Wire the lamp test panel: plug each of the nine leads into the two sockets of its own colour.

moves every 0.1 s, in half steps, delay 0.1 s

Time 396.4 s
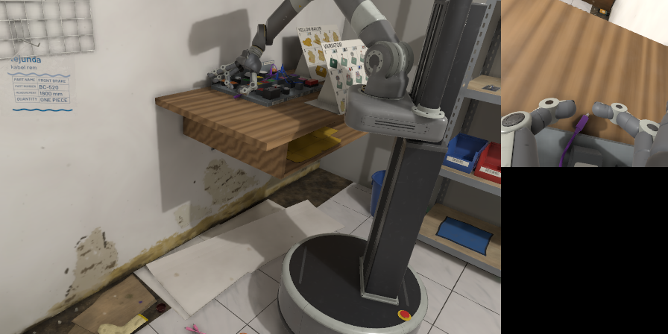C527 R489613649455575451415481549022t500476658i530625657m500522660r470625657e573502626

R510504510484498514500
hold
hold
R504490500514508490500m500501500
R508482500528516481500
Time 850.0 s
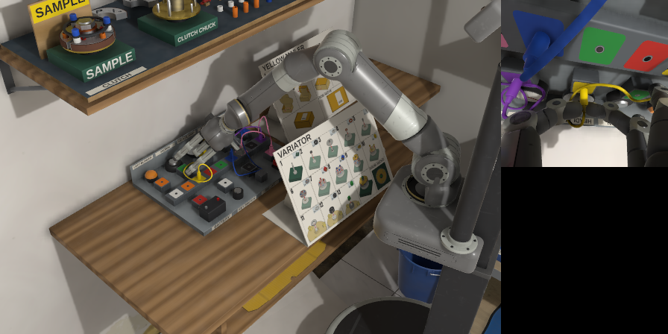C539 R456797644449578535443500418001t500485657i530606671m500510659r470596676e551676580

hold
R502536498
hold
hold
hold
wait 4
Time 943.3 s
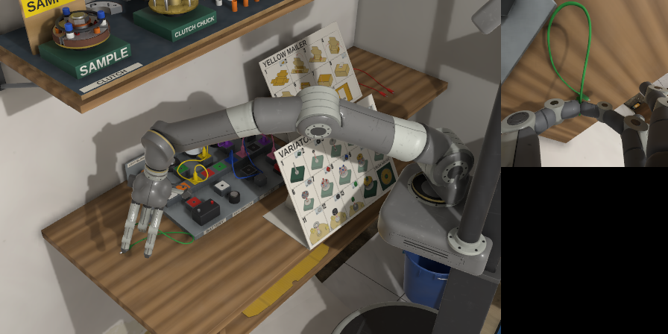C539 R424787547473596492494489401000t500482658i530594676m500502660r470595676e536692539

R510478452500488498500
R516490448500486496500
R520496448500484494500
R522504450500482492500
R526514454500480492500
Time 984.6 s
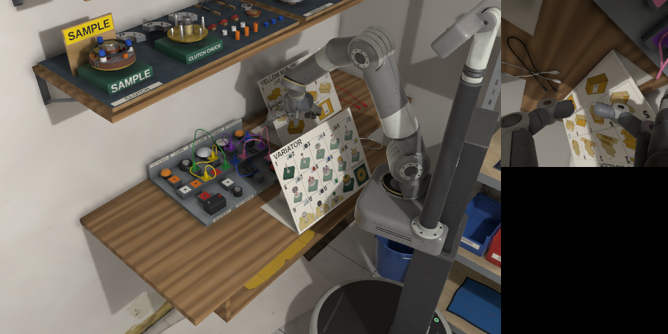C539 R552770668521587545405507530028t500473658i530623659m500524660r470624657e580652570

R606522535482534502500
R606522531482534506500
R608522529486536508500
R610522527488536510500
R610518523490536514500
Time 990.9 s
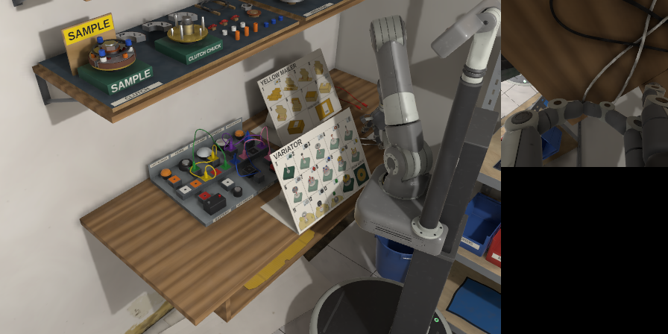C539 R630806668500600504485496599000t500487658i530602674m500506661r470600674e603660610

R498498502500498500500t500506497m500490494
R490486506502482502500t500507496m500488492r500498501
R482472512504464502500m500487492
R472466518506458504500
R464464524508460506500i500506496
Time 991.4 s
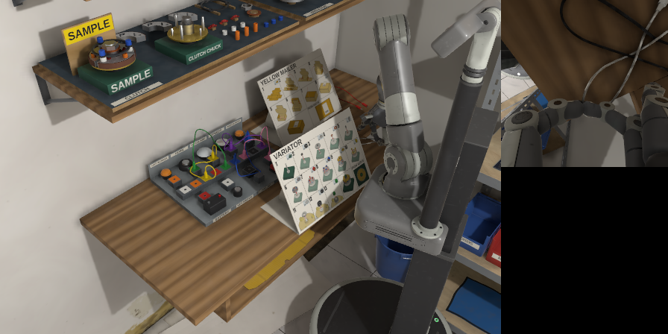C539 R626801671497600507464493593000t500487658i530602674m500505661r470595676e605657606

R460466528508468506500
R458468528508480508500
R456470528508486508500
R458470526506486508500
R460474526506486508500
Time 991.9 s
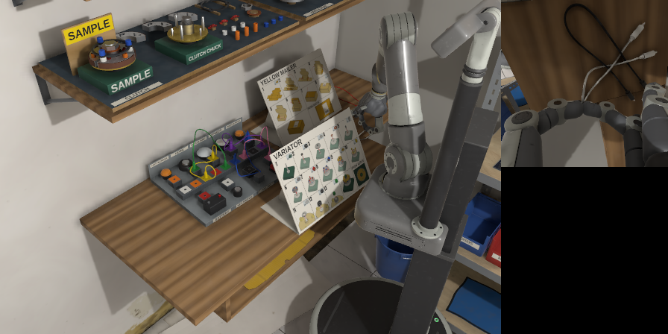C539 R615793678489599512447484583000t500487658i530603674m500505661r470595676e608654602

R466478524506490506500
R480486512504494504500
hold
hold
hold
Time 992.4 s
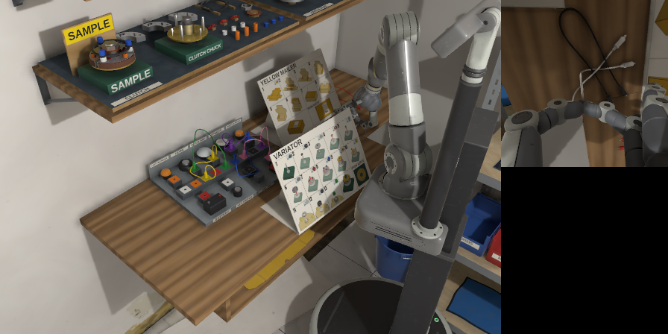C539 R609789681485598515442479579000t500487658i530603674m500505661r470595676e608653600

hold
R500496500
R500486500e496486502
R500474500e496472504
R500466500e498464504
R500458500e500460500
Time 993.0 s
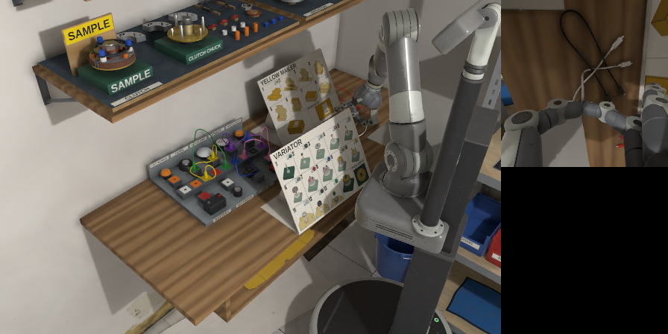C539 R609785681485598515442479579000t500487658i530603674m500505661r470595676e608650600

R500448500e500456494
R500450500e500458496
R500454500e500458498
R500458500e500458500
R500460500e500460502
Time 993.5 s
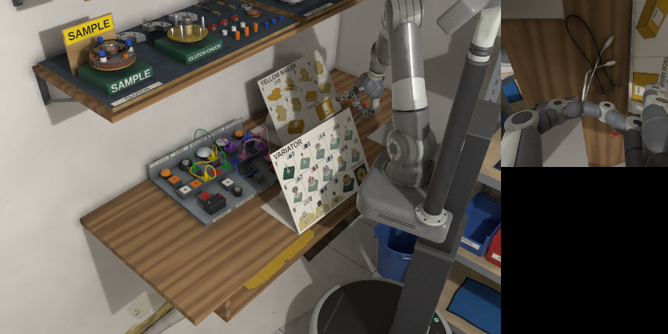C539 R609772681485598515442479579000t500487658i530603674m500505661r470595676e608638599

R500460500e500460500
R500460500e500460500
R500460500e500460500
R500462500e500460502
R500460500e500460502
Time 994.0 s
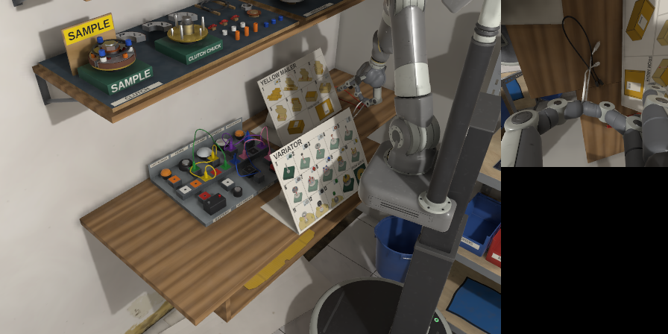C539 R609761681485598515442479579000t500487658i530603674m500505661r470595676e608627599

R500458500e500460500
R500458500e500460500
R500460498e500460500
R500460500e500460500
R500462500e500462502
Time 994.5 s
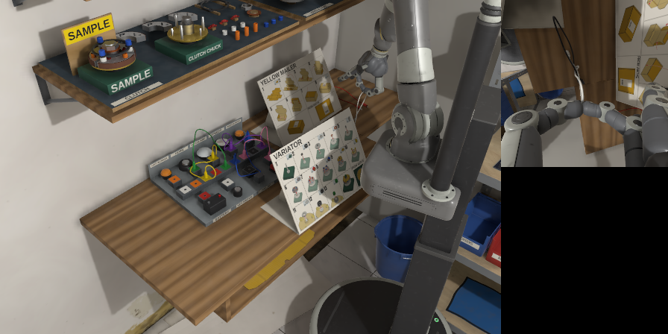C539 R609750681485598515442479579000t500487658i530603674m500505661r470595676e608615599

R500460500e500460502
R500460500e500460502
R500460500e500460502
R500466500e500462506
R500476500e500470508
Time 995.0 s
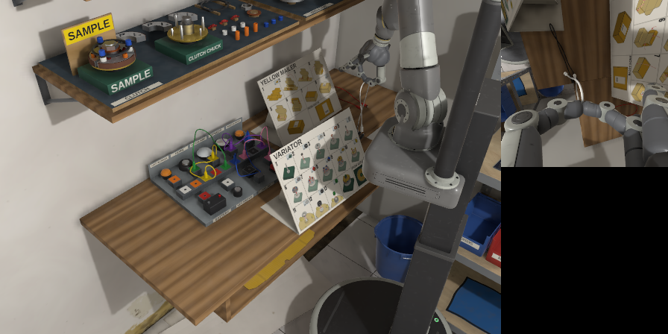C539 R609737682485598515442479579000t500487658i530603674m500505661r470595676e608602600

R500488500e500484504
hold
hold
R500498498
hold
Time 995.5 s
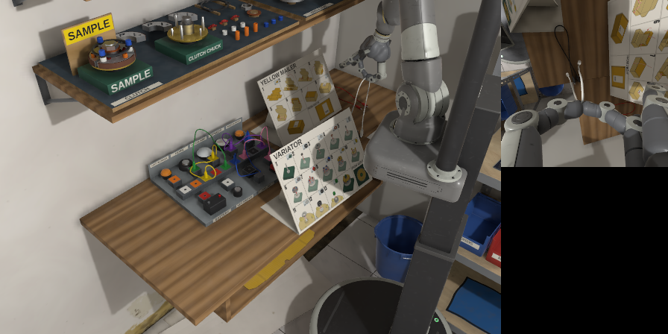C539 R609735682485598515442479579000t500487658i530603674m500505661r470595676e608600600

hold
hold
hold
hold
hold
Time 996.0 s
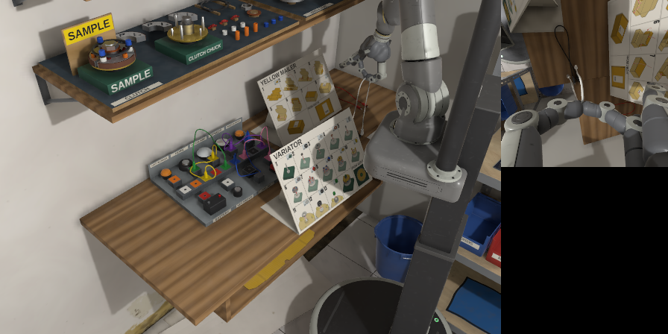C539 R609735681485598515442479579000t500487658i530603674m500505661r470595676e608600600

hold
hold
hold
hold
hold
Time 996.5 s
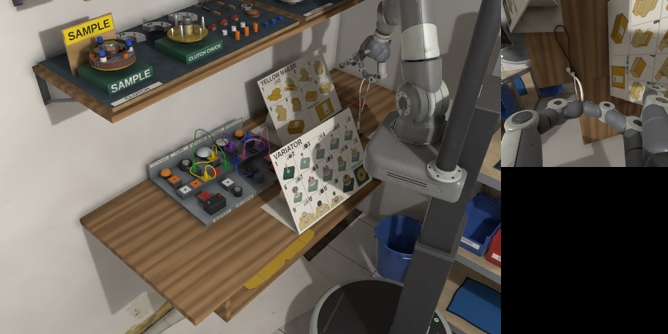C539 R609735681485598515442479579000t500487658i530603674m500505661r470595676e608600600

hold
hold
hold
hold
hold
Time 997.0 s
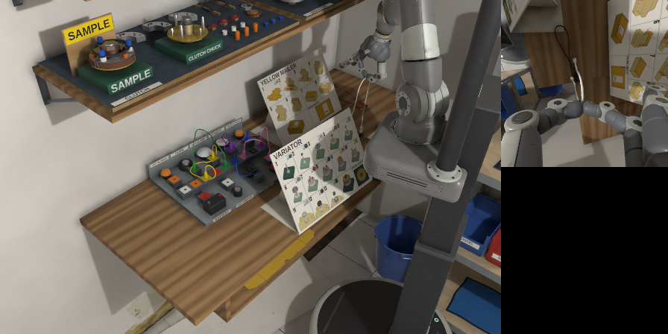C539 R609735681485598515442479579000t500487658i530603674m500505661r470595676e608600600

hold
hold
hold
hold
hold
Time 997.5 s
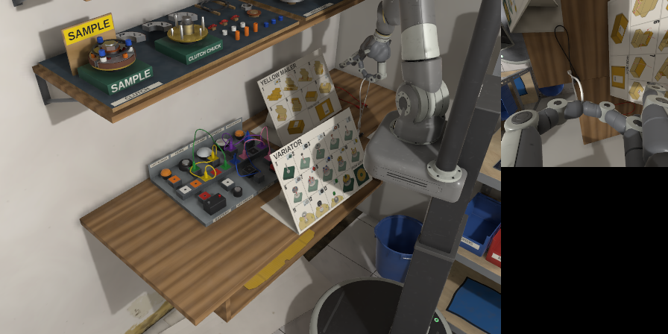C539 R609735681485598515442479579000t500487658i530603674m500505661r470595676e608600600

hold
hold
hold
hold
hold
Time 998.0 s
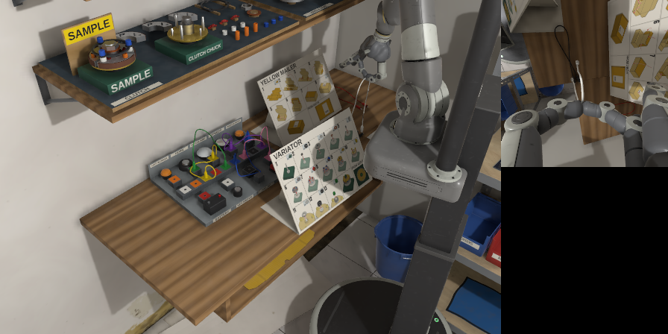C539 R609735681485598515442479579000t500487658i530603674m500505661r470595676e608600600

hold
hold
hold
hold
hold
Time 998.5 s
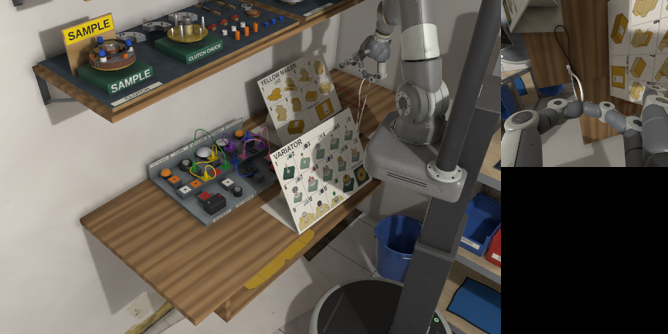C539 R609735681485598515442479579000t500487658i530603674m500505661r470595676e608600600

hold
hold
hold
hold
hold
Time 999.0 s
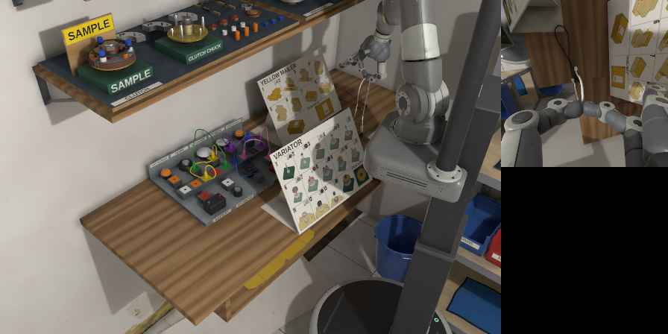C539 R609735681485598515442479579000t500487658i530603674m500505661r470595676e608600600

hold
hold
hold
hold
hold
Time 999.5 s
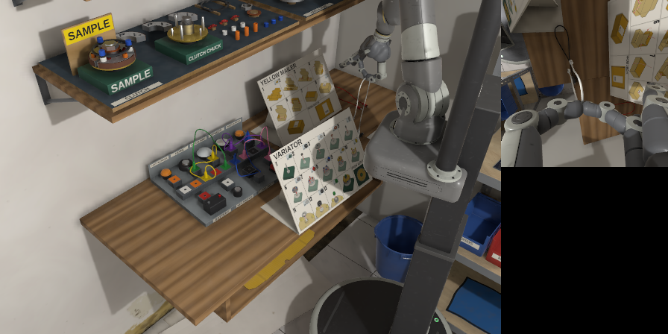C539 R609735681485598515442479579000t500487658i530603674m500505661r470595676e608600600

hold
hold
hold
hold
hold
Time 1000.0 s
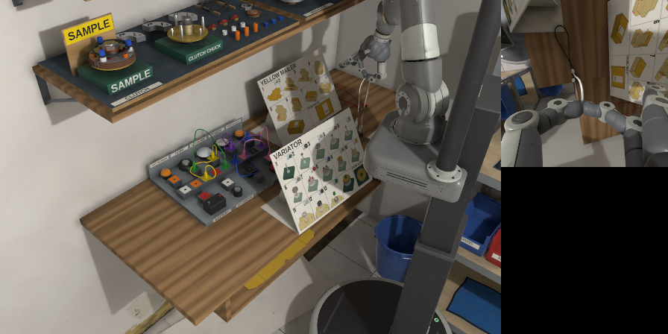C539 R609735681485598515442479579000t500487658i530603674m500505661r470595676e608600600

hold
hold
hold
hold
hold
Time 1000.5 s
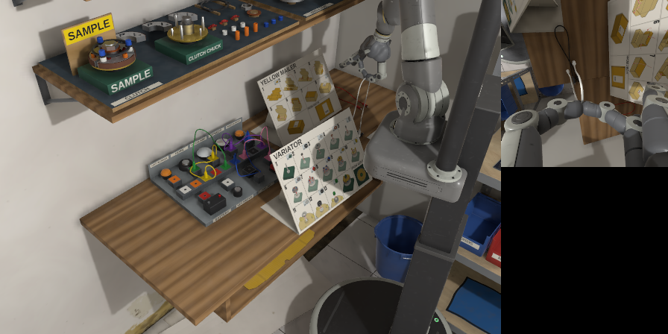C539 R609735681485598515442479579000t500487658i530603674m500505661r470595676e608600600

hold
hold
hold
hold
hold
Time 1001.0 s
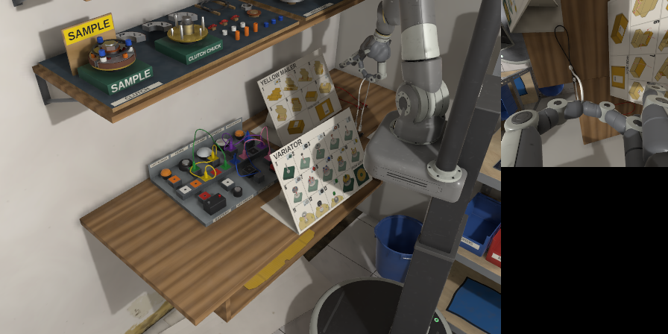C539 R609735681485598515442479579000t500487658i530603674m500505661r470595676e608600600

hold
hold
hold
hold
hold
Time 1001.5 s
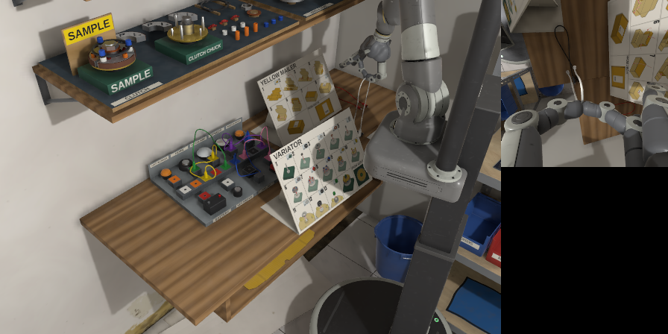C539 R609735681485598515442479579000t500487658i530603674m500505661r470595676e608600600

hold
hold
hold
hold
hold
